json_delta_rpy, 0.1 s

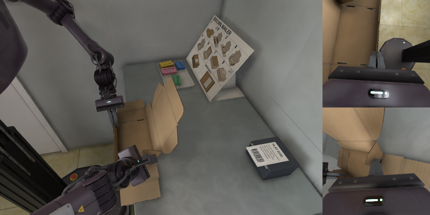R 414 -115 851, 41 58 -70, 30 -81 -50, 0. L 303 80 835, 3 -57 -82, -100 -1 -4, 3. Base. Camera 417 -467 1456, 12 70 -71, 98 -19 -2

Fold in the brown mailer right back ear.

{"right": {"position": {"x": 5.2, "y": 10.1, "z": -1.8}}, "left": {"grip": 0.00}}
